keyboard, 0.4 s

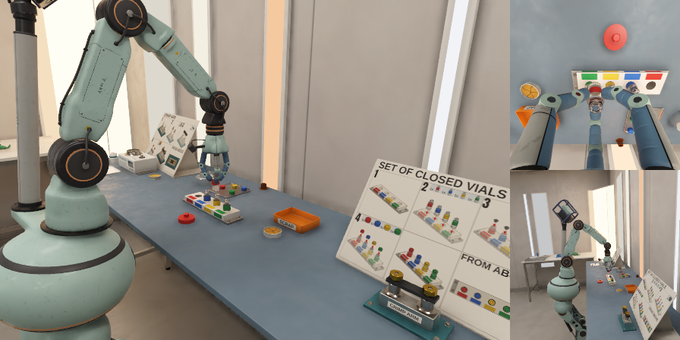R -127 342 1078, 0 100 -1, -22 1 98, 21, tips 0 -18 146, 17 9 146, -15 10 146. Base. Camera 491, 0 28 96, 100 -2 0

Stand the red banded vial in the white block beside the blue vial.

> a49 r1 w81 x14
